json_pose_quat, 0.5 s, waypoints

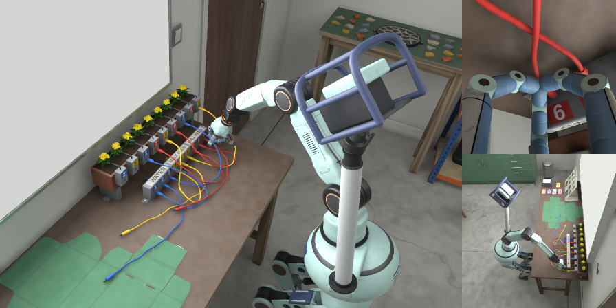R 583 -226 25, 41 0 -91, 79 50 36, 0, tips 0 -7 134, 8 3 134, -3 2 133. Base. Camera -55 1090 1228, 29 -70 -65, -89 -44 8
{"arm": {"position": [0.583, -0.226, 0.025], "rotation": [0.181, 0.490, 0.846, 0.105], "gripper": 0.000, "thumb": [0.000, -0.007, 0.134], "index": [0.008, 0.003, 0.134], "middle": [-0.003, 0.002, 0.133]}, "base": [0.000, 0.000, 0.000]}

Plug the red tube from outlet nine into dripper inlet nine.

{"arm": {"position": [0.581, -0.227, 0.025], "gripper": 0.026, "thumb": [0.000, 0.018, 0.112], "index": [-0.021, -0.012, 0.102], "middle": [0.022, -0.013, 0.101]}, "base": [0.000, 0.000, -0.001]}
